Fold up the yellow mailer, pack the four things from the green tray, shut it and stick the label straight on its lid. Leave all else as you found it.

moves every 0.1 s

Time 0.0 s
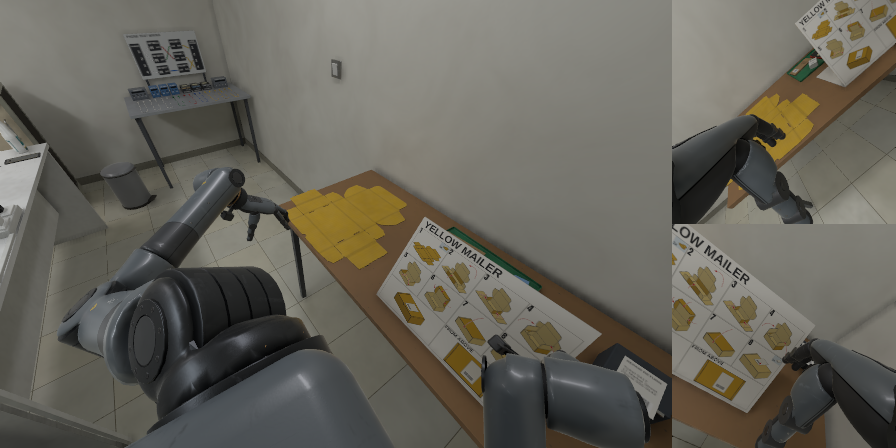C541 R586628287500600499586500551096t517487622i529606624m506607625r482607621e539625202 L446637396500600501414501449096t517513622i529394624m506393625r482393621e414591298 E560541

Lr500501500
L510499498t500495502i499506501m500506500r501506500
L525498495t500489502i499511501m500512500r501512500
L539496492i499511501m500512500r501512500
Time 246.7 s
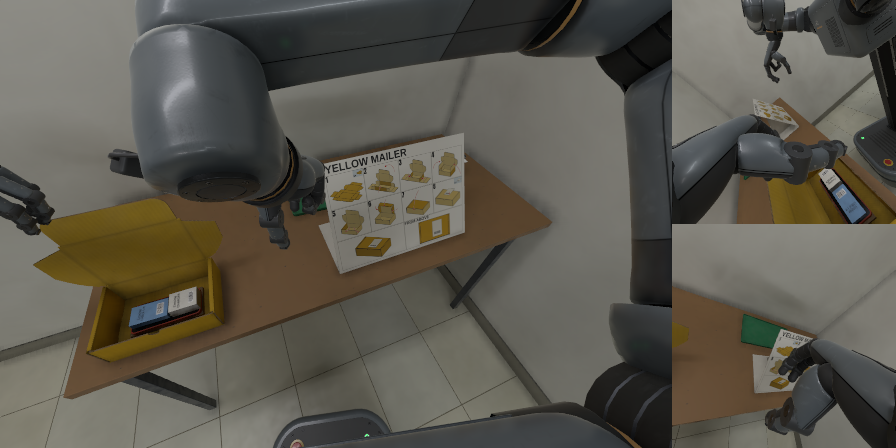C548 R484567312500600500525500597052t517512624i527581625m506581624r487540567e565507307 L380572312516599504404516476033t589483600i525437625m506429626r487449618e376527230 E493549

B500500574
B500500574
R500500499 L500499499 B500500569
B500500562
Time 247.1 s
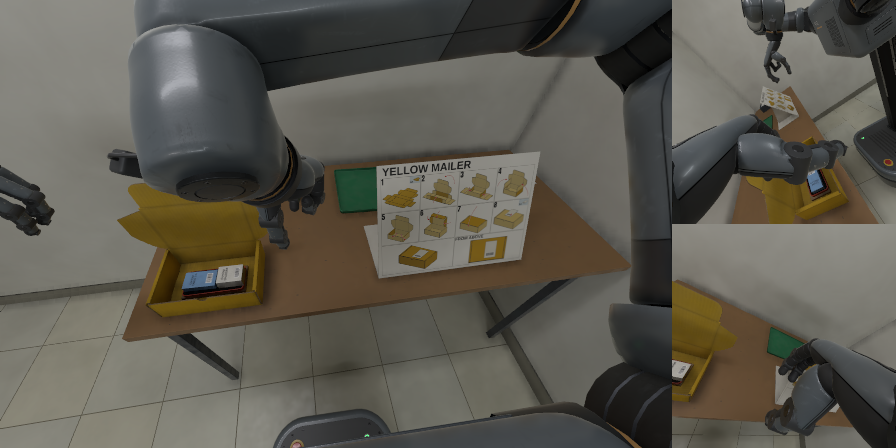C548 R483567312500600500525500597052t517512624i527581625m506581624r487540567e565507307 L380572312516599504404517476033t589483600i525437625m506429626r487449618e376527229 E493549

B500500552
L502500502 B500500540
R502500501 B500500525
hold
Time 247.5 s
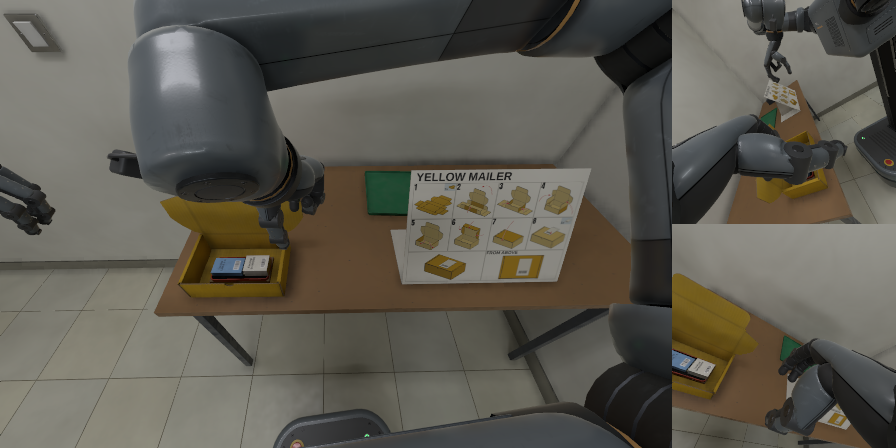C548 R484567312500600500525500597052t517512624i527581625m506581624r487540567e563507308 L380572312516599504404517476033t589483600i525437625m506429626r487449618e376527227 E493549

R503500500 L502499501
R502500500
hold
hold
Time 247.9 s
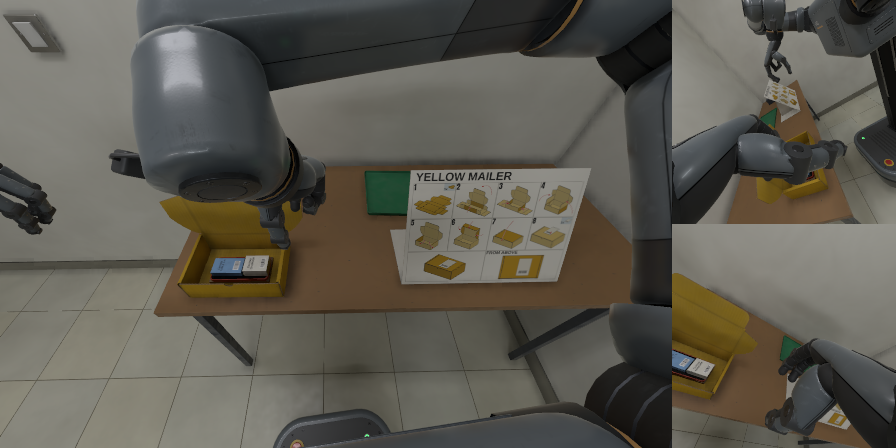C548 R484567312500600500525500597052t517512624i527581625m506581624r487540567e563507308 L380572312516599504404516476033t589483600i525437625m506429626r487449618e375527226 E493549

hold
hold
hold
R499502499498500502500
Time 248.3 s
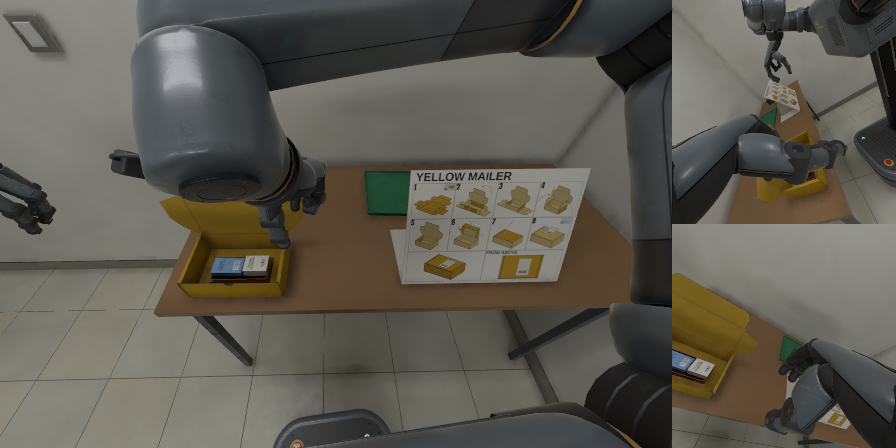C548 R484567312500600500525500597052t517512624i527581625m506581624r487540567e563507309 L380572312516599504404516476033t589483600i525437625m506429626r487449618e375527226 E493549

R497504497497499503500
R495506496495499505500e504502500
R493507494494499507500e506502500
R491508492492499509500e507504501
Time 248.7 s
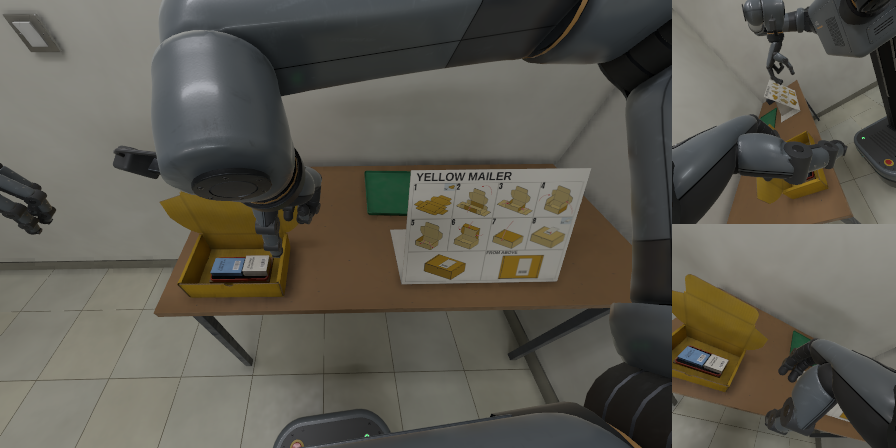C548 R481570309492599492523510597052t517512624i527581625m506581624r487540567e564509309 L380572312516599504404516476033t589483600i525437625m506429626r487449618e375527226 E493549

R489509490490499510500e509506502
R487510489488499512500e510507501
R485509487487499515500e512508501
R483506486486500517500e514508501
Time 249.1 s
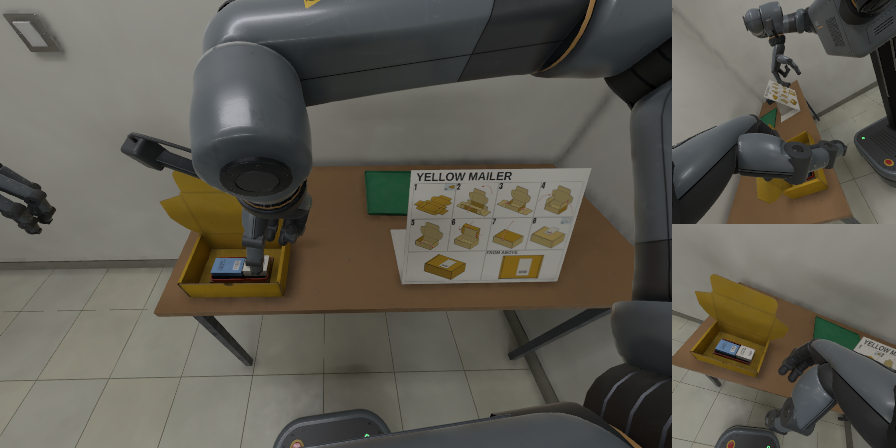C548 R474574304473593474518531594052t517512624i527581625m506581624r487540567e568511310 L380572312516599504404516476033t589483600i525437625m506429626r487449618e375527226 E493549

R482503484484501518500e515509501
R480500483482503520500e516511500
R479496484481504522500e517512500
R478490487480506524500e518513499
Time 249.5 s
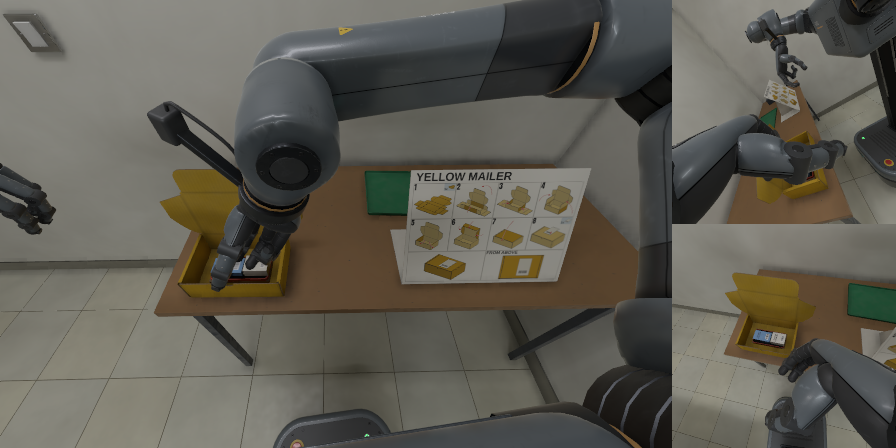C548 R464573296447571454508558581052t517512624i527581625m506581624r487540567e574516310 L380572312516599504404516476033t589483600i525437625m506429626r487449618e375527226 E493549

R478484489479508526500e519513498
R479479494478509527500e520514497
R480473501478511528500e520514497
R483468508478514529500e521515496
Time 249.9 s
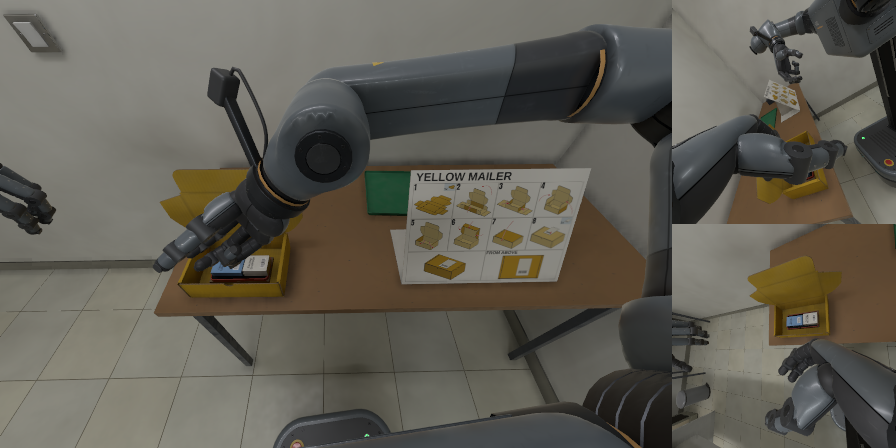C548 R454561294419529448491580559052t517512624i527581625m506581624r487540567e582521309 L380572312516599504404516476033t589483600i525437625m506429626r487449618e375527226 E493549

R488464517477517530500e521515494
R494462527477520531500e522516493
R500461536476522531500e520514492
R505459543473525532500
